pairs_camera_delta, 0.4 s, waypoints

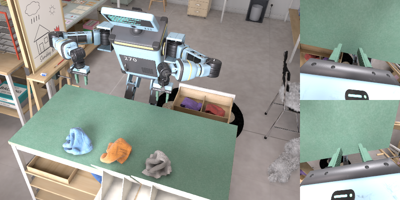R -441 -116 1809, -4 77 64, -95 -22 21, 50. L 74 -3 1688, -3 79 61, -95 -21 22, 48. Base. Camera 2019, 4 -78 -63

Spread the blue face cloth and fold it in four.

L: rotation rx=-0.1 ry=-0.1 rz=-0.1 | base forward=+16 left=+0 turn_left=+0.0
